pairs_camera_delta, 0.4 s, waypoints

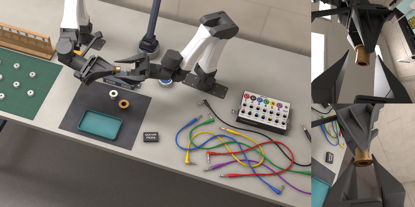R -156 -125 1640, 87 48 -11, 4 -30 -95, 34. L -142 -126 1641, -86 -8 -50, -1 99 -15, 54. Camera 1562, 6 -56 -83

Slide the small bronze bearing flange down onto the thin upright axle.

R: position x=+0 y=+0 z=+0 grip=-10 | L: position x=+0 y=-1 z=-1 rotation rx=-0.1 ry=-0.3 rz=+0.0 grip=-27
